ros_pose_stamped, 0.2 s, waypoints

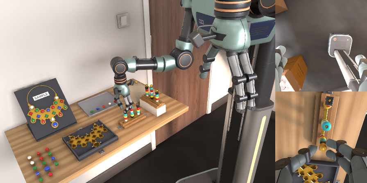R 460 -212 101, 0 0 -100, -52 85 0, 17, tips 0 -17 146, 12 17 147, -12 16 146. L 349 385 495, 0 0 -100, 0 -100 0, 126, tips 0 75 145, 12 -74 147, -12 -74 147. Base. Camera 630 745 739, -22 -84 -49, -95 29 -8
right_pose: {position: {x: 0.4600, y: -0.2121, z: 0.1008}, orientation: {x: -0.270, y: 0.963, z: -0.001, w: 0.000}}
right_gripper: {position: 0.0171}
right_thumb: {thumb_x: 0.0000, thumb_y: -0.0174, thumb_z: 0.1458}
right_index: {index_x: 0.0115, index_y: 0.0171, index_z: 0.1469}
right_middle: {middle_x: -0.0115, middle_y: 0.0164, middle_z: 0.1464}
left_pose: {position: {x: 0.3492, y: 0.3847, z: 0.4953}, orientation: {x: 1.000, y: 0.000, z: -0.001, w: 0.000}}
left_gripper: {position: 0.1261}
left_thumb: {thumb_x: 0.0000, thumb_y: 0.0751, thumb_z: 0.1454}
left_index: {index_x: 0.0115, index_y: -0.0741, index_z: 0.1465}
left_middle: {middle_x: -0.0115, middle_y: -0.0741, middle_z: 0.1465}
base: {forward: 0.0000, left: 0.0000, turn_left: 0.000}

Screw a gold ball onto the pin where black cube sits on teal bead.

right_pose: {position: {x: 0.4610, y: -0.2112, z: 0.0991}, orientation: {x: -0.502, y: 0.865, z: -0.001, w: 0.000}}
right_gripper: {position: 0.0174}
right_thumb: {thumb_x: 0.0000, thumb_y: -0.0175, thumb_z: 0.1458}
right_index: {index_x: 0.0115, index_y: 0.0175, index_z: 0.1468}
right_middle: {middle_x: -0.0115, middle_y: 0.0166, middle_z: 0.1464}
left_pose: {position: {x: 0.3493, y: 0.3848, z: 0.4953}, orientation: {x: 1.000, y: 0.000, z: -0.001, w: 0.000}}
base: {forward: 0.0001, left: 0.0000, turn_left: 0.000}
